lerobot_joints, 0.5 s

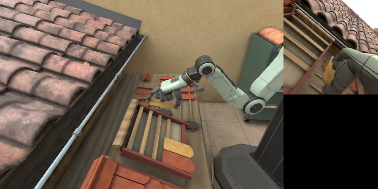R joints 8 21 117 -10 -91 8, 673 -103 981, 17 -9 -98, 92 -34 19, 73, tips 17 6 148, 27 50 77, 5 146 147, -13 45 71. Torso joints 604. Base. Camera 862 491 1468, -10 -83 -55, -98 18 -10
{"j1.pos": 7.7, "j2.pos": 21.4, "j3.pos": 117.1, "j4.pos": -10.5, "j5.pos": -91.5, "j6.pos": 7.5, "grip.pos": 63, "thumb_x.pos": 17.2, "thumb_y.pos": 6.0, "thumb_z.pos": 148.2, "index_x.pos": 27.4, "index_y.pos": 50.0, "index_z.pos": 76.5, "middle_x.pos": 4.8, "middle_y.pos": 145.6, "middle_z.pos": 146.5, "ring_x.pos": -13.2, "ring_y.pos": 45.2, "ring_z.pos": 70.6, "t1.pos": 604.1, "forward.pos": 0.0, "left.pos": 0.0, "turn_left.pos": 0.0}

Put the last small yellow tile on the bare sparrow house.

{"j1.pos": -8.9, "j2.pos": 15.4, "j3.pos": 124.4, "j4.pos": -25.7, "j5.pos": -88.8, "j6.pos": 17.4, "grip.pos": 50, "thumb_x.pos": 17.0, "thumb_y.pos": 11.5, "thumb_z.pos": 148.3, "index_x.pos": 27.5, "index_y.pos": 50.1, "index_z.pos": 76.8, "middle_x.pos": 5.2, "middle_y.pos": 140.1, "middle_z.pos": 147.7, "ring_x.pos": -13.1, "ring_y.pos": 44.7, "ring_z.pos": 71.0, "t1.pos": 604.1, "forward.pos": 0.0, "left.pos": 0.0, "turn_left.pos": 0.0}
